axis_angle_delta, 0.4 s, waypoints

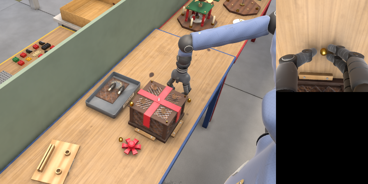R 640 -524 23, 0 0 -100, -99 -10 0, 28, tips 0 -26 177, 15 25 178, -15 24 178. Base. Camera 172 504 1161, 41 -56 -72, -79 -61 2

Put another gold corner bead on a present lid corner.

position: 0.0 0.0 0.0; rotation: 0.47 0.88 -0.08 0.1; gripper: 0.2; thumb: 0.0 1.6 -0.3; index: 0.0 -1.3 -0.2; middle: 0.0 -1.4 -0.2
base: 0.0 0.0 0.0
